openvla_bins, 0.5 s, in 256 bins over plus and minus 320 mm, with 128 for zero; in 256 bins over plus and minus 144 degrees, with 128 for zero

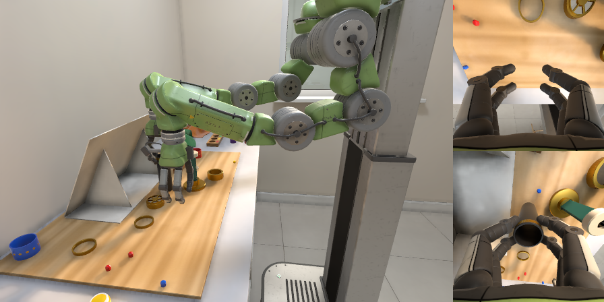R -231 27 885, 2 94 34, 100 -3 4, 26, tips 19 -21 146, 18 21 146, -18 23 146, -18 -23 146. L -131 115 672, 2 94 34, 17 -34 92, 43, tips 19 30 146, 18 -30 147, -18 -30 147, -18 30 146. Base. Camera 1260, -2 -94 -34

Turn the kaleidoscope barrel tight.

128 122 126 128 128 128 21 128 129 128 128 127 128 128 127 127 128 129 127 128 128 128 128 128 128 88 128 128 128 128 128 128 128 128 128 128 128 128 128 128 128
